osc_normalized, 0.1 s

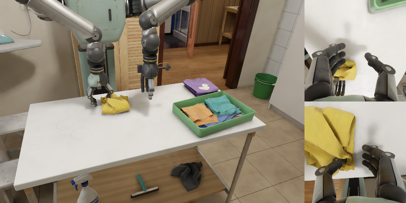R 422 -65 827, 1 0 -100, -3 -100 0, 40, tips 0 -33 145, 23 26 147, 0 25 146, -23 25 147. L 533 145 896, 0 -1 -100, 99 -16 0, 48, tips 0 34 145, 23 -33 147, 0 -33 147, -23 -32 147. Base. Camera 1362 -164 1374, -80 32 -51, 35 94 3

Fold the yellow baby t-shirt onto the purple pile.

[0.001, 0.006, 0.000, 0.000, 0.000, 0.000, 0.20, 0.000, 0.000, 0.000, 0.000, -0.008, 0.000, 0.000, 0.000, 0.000, 0.000, -0.009, 0.000, 0.000, 0.000, 0.000, 0.000, 0.000, 0.000, 0.22, 0.000, 0.000, 0.000, 0.000, 0.000, 0.000, 0.000, 0.000, 0.000, 0.000, 0.000, 0.000, 0.000, 0.000, 0.000]
